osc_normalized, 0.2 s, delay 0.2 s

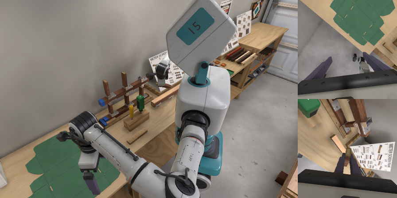R 333 -341 249, 14 -55 -82, 27 -78 57, 18. L 346 455 383, 0 0 -100, 33 -94 0, 128. Base. Camera 63 718 1020, 25 -72 -64, -95 -32 -1

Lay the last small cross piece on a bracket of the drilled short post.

[0.225, -0.048, 0.218, 0.139, -0.297, -0.154, 1.00, 0.000, 0.000, 0.000, 0.000, 0.000, 0.000, -1.00, 0.000, 0.000, 0.000]
